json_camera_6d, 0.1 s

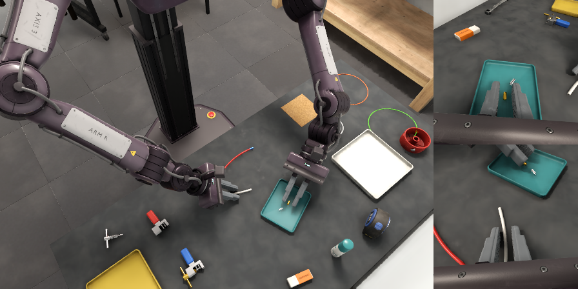R 48 137 862, 70 29 65, 11 86 -51, 17. L 204 152 836, -42 91 9, -86 -42 28, 18. Camera 829, -3 -51 -86
{"right": {"position": [0.048, 0.137, 0.862], "rotation": [0.701, -0.429, -0.570, 0.113, 0.855, -0.506], "gripper": 0.017}, "left": {"position": [0.204, 0.152, 0.836], "rotation": [-0.287, -0.040, -0.957, -0.863, -0.423, 0.277], "gripper": 0.018}}

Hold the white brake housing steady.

{"right": {"position": [0.046, 0.131, 0.852], "rotation": [0.701, -0.430, -0.569, 0.113, 0.854, -0.507], "gripper": 0.017}, "left": {"position": [0.204, 0.144, 0.826], "rotation": [-0.287, -0.040, -0.957, -0.863, -0.423, 0.277], "gripper": 0.018}}
